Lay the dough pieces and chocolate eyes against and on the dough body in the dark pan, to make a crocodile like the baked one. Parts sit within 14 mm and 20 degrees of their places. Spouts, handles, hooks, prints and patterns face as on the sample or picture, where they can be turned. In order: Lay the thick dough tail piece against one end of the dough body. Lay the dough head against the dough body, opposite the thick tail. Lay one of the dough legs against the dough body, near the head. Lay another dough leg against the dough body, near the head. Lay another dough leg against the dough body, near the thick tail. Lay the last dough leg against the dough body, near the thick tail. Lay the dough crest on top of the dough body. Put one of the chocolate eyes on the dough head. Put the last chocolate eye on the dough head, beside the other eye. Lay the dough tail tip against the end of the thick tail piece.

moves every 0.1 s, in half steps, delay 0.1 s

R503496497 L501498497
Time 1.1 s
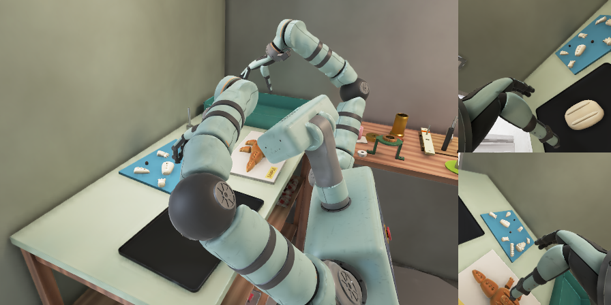C528 R525574507500600500404500530081t513490603i518589604m503590605e606574501 L484593415500600500596500470081t513510603i518411604m503410605e495565335

R503492497 L503492497
R507480495501500502500e505480496 L505480496501500502500e514478496
R508466494e510462493 L507466495e523458493
R511454495e512446493 L510454493e524446494
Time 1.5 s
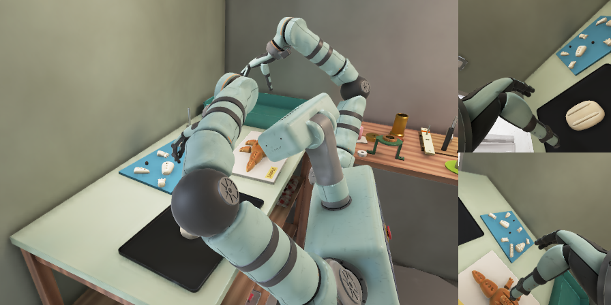C528 R525570506500600500404500530081t513490603i518589604m503590605e608569500 L484589415499600500596501471081t513510603i518411604m503410605e498559334

R509450496e510440492 L508450494e523446497
R503444497501500502500e506436489 L503444497e523444499
R498450496e505440491 L499450498501500502500e517450499
R499458498e505446496 L497458499e513454499
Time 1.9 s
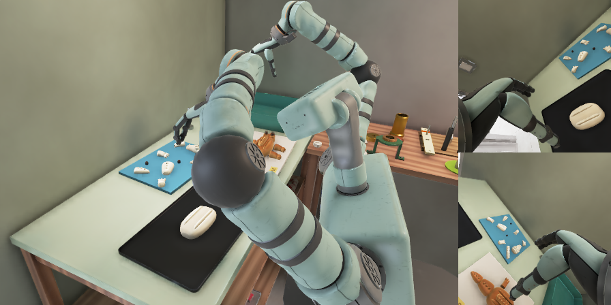C528 R527560506499600500404499530081t513490603i518589604m503590605e610559498 L486578415499600500596501471081t513510603i518411604m503410605e503550334

R499460498e506448498 L499460498e513456499
R501458497e505446496 L501460497e513456499
R503458497e505446496 L503458497e513456499
R501458497e504448494 L501458497e511458500
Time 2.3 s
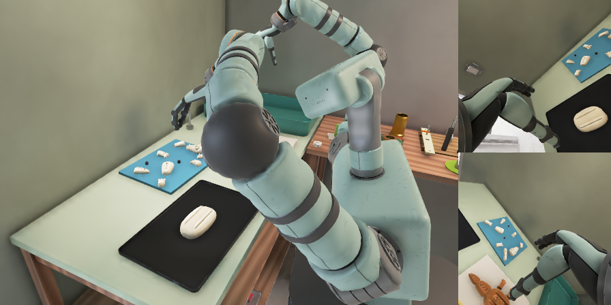C528 R526551506499600500404499530081t513490603i518589604m503590605e612547496 L485569415498600500596501470081t513510603i518411604m503410605e507539333

R499458498e502448495 L499460498e509460501
R499460498e502450495 L499462498e509460501
R499462498500500500500e502452495 L498462496e509460501
R501462497e500452496 L498462496e509462501
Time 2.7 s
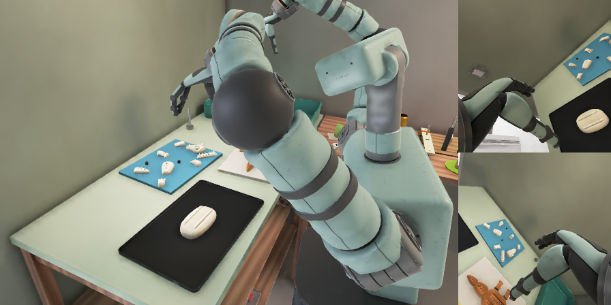C528 R526541506499600500404499530081t513490603i518589604m503590605e613532495 L485560415498600500596502470081t513510603i518411604m503410605e510527333

R498458496e500452496 L499460498501500497500e510460502
R498460496500500500500e498452494 L499462498e508460503
R499464498e498454496 L499464498e507464501
R497472499500500500500e500458500 L498474496e503468501
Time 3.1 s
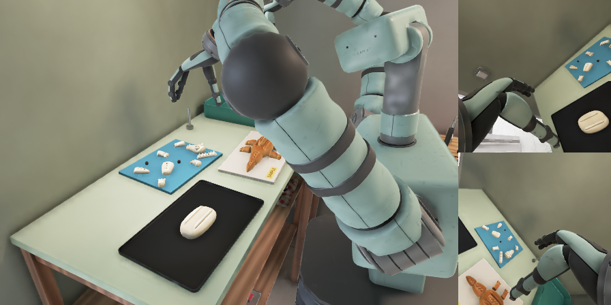C528 R525534506500600500404500530081t513490603i518589604m503590605e613524494 L485553415500600500596500470081t513510603i518411604m503410605e512520333

R497484499e499470503 L497484499500500500500e501476502
R498494496500500500500e497488503
R499498498 L499498498
hold
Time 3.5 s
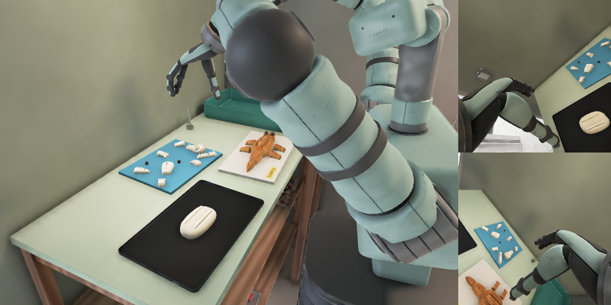C528 R525532507500600500404500530081t513490603i518589604m503590605e614518494 L484550415500600500596500470081t513510603i518411604m503410605e513514333

hold
L504494494
B500500501
B498497506
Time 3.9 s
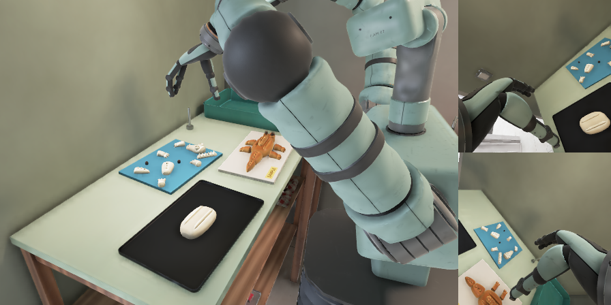C528 R524532507500600500404500530081t513490603i518589604m503590605e614518494 L484550415500600500596500470081t513510603i518411604m503410605e513515333

B495493515
B492489524
B490485533
B488480541
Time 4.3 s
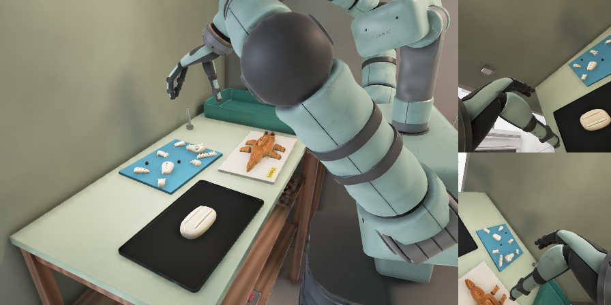C528 R521532505500600500403500524081t513490603i518589604m503590605e612518497 L486551411500600500597500476081t513510603i518411604m503410605e518515332

B485476549
B483473556
B482471563
B481468568
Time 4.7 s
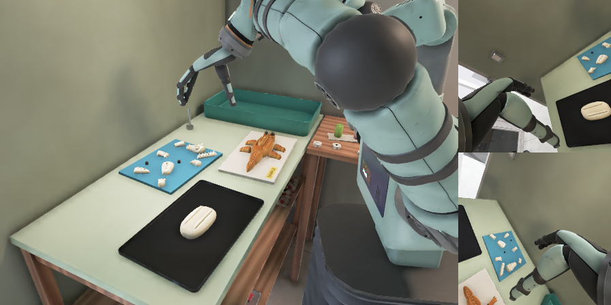C528 R512532499500600500400500506081t513490603i518589604m503590605e601518509 L494550400500600500600500494081t513510603i518411604m503410605e542515328

B479466572
B478464575
B478463578
B478462579
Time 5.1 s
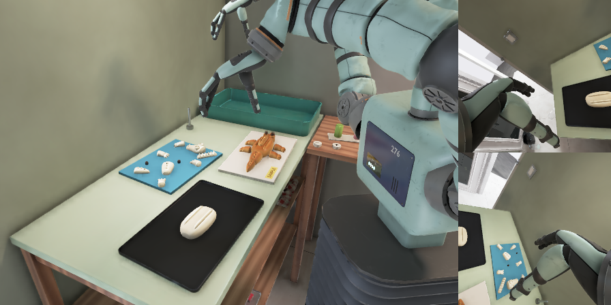C528 R501532489500600500402500483081t513490603i518589604m503590605e586518519 L507550389500600500598500518081t513510603i518411604m503410605e570515330

B477462579
L500498500 B478463578
B479464576
B479465573
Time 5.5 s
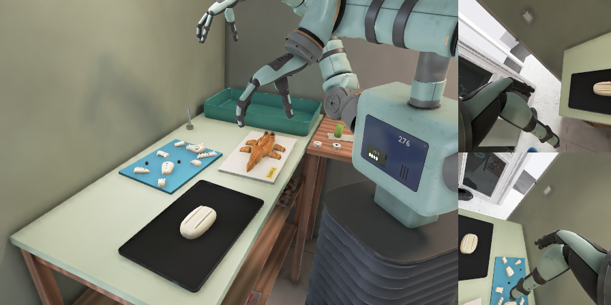C528 R494532479500600500408500462081t513490603i518589604m503590605e572518525 L521550382500600500592500538081t513510603i518411604m503410605e592515336

B480467569
B482470563
B483473557
B485476550
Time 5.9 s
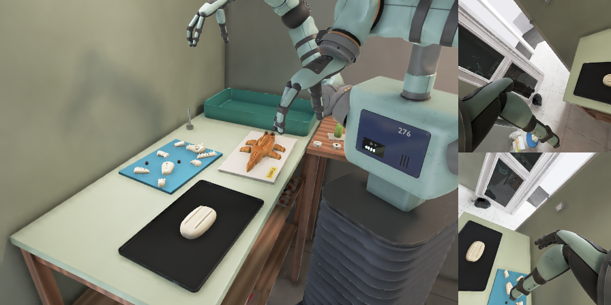C528 R488532466500600500419500442081t513490603i518589604m503590605e552518528 L537550378500600500581500558081t513510603i518411604m503410605e619515351

B487480542
B490484534
B492488526
B495493517
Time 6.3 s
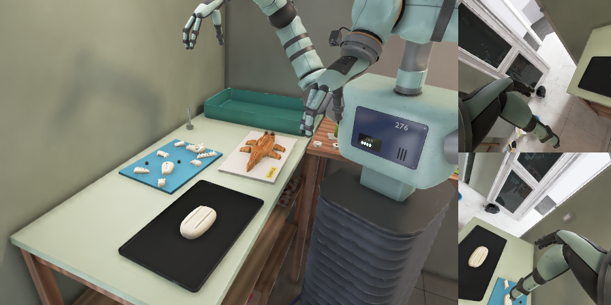C528 R487532459500600500425500434081t513490603i518589604m503590605e545518528 L544550377500600500575500566081t513510603i518411604m503410605e628515358

B498497508
hold
hold
hold
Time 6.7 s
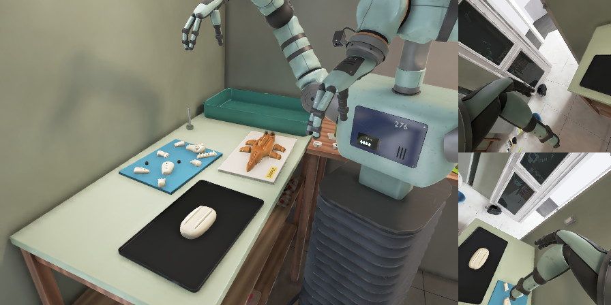C528 R487532457500600500426500432081t513490603i518589604m503590605e543518528 L546550376500600500573500568081t513510603i518411604m503410605e631515360

hold
R496516510500502500500t500501501i500499501m500498500e485516511
R487536516501504502500t500507501i500493501m500493500e469534524
R480556524501510502500t500511501i500488501m500488500e459550532
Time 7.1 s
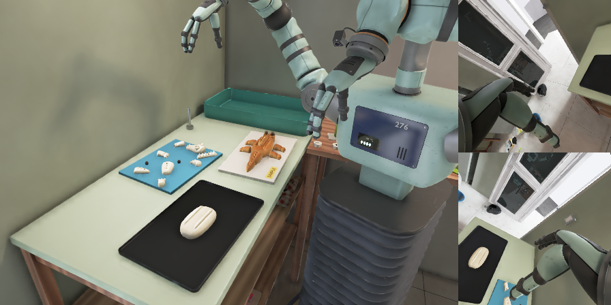C528 R486535459500600500426500433081t513490604i518588605m503589605e541520529 L546550377500600500574500568081t513510603i518411604m503410605e631515360

R471572529503516503500t500508501m500489500e461556536
R466582534506520504500t500506500m500495500e464560533
R467584536506520504500t500503500i500500499m500497500
R467588536505520502500t500503500e439604526
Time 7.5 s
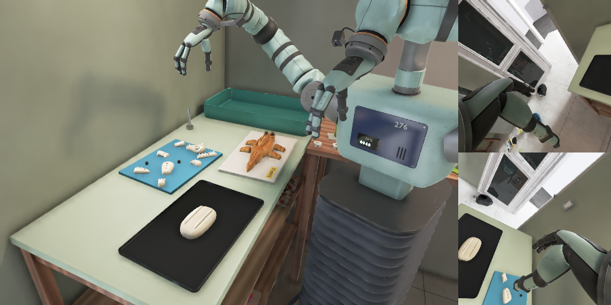C528 R477554467498600504417500444064t513501604i518577605m503578605e530537539 L546550377500600500574500568081t513510603i518411604m503410605e631515360

R468588533505520502500t500507500i500497500m500496500e421638509
R465590534506522504500t500501500i500499500m500499500e440634501
R464592539506524504500t500499500e472606505
R466588538508522503500i500501500e490578508
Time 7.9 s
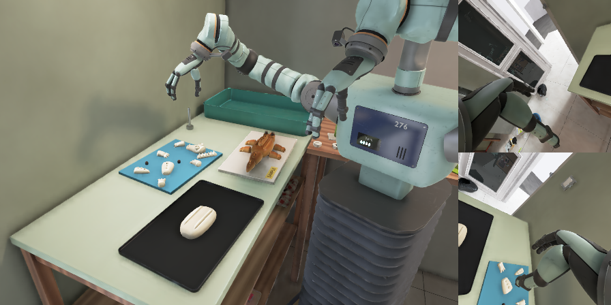C528 R469572473496600507410500457058t513504605i518575605m503575605e519560541 L545550377500600500574500568081t513510603i518411604m503410605e631515360

R468588537508522503500i500501500m500501500e497566508
R468588537507522501500e504562509
R466590538507522501500e505556507
R464588537507522501500e503552501
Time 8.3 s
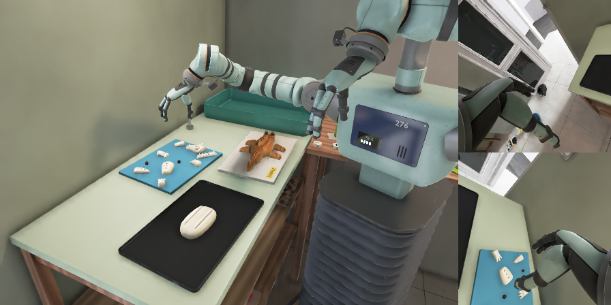C528 R461592481496599512404500473062t513502605i518576605m503576605e518576543 L546550376500600500574500568081t513510603i518411604m503410605e631514360

R463592535507522501500e504558498
R464588533507522501500e506550498
R468588533507520501500e503548492
R472588531507518501500
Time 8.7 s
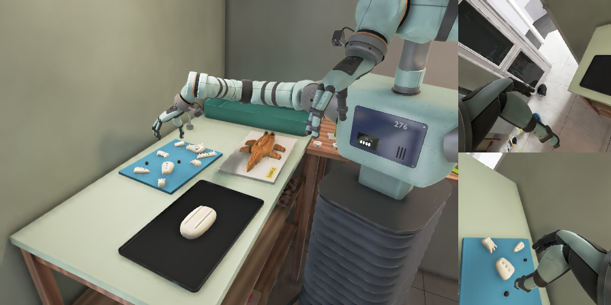C528 R452616490499598518400501491062t513502605i518576605m503576605e519591542 L546550377500600500574500568081t513510603i518411604m503410605e631515360

R477584527505516502500
R484568520503510503500
R492552512503504501500
R498526505
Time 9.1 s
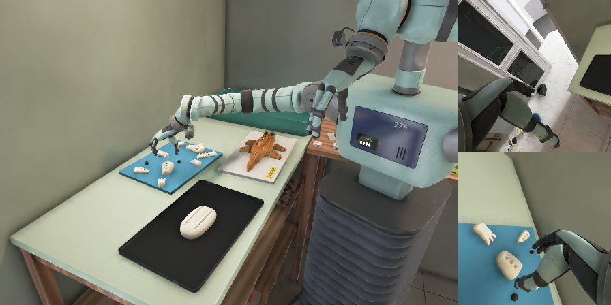C528 R447633494500598521400500499062t513502605i518576605m503576605e521599541 L546550377500600500574500568081t513510603i518411604m503410605e631515360

R501504502
hold
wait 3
R504494500
R506492500
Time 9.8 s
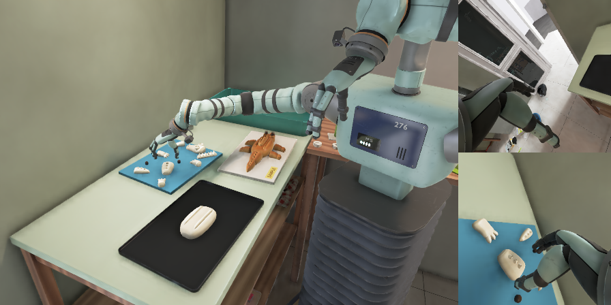C528 R447634495500598521400500499062t513502605i518576605m503576605e521599541 L546550377500600500574500568081t513510603i518411604m503410605e631515360

hold
hold
hold
R502518499
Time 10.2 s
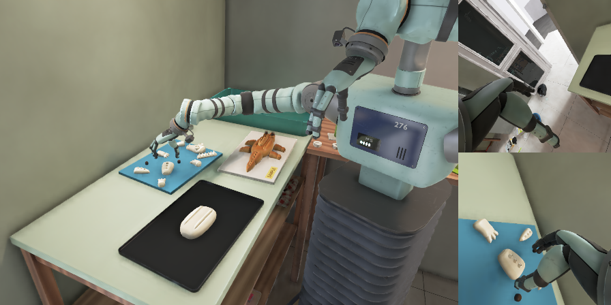C528 R448633494500598521400500499062t513502605i518576605m503576605e521599541 L546550377500600500574500568081t513510603i518411604m503410605e631515360

R502540499500498500500
R503546501
R503540501
R504528498
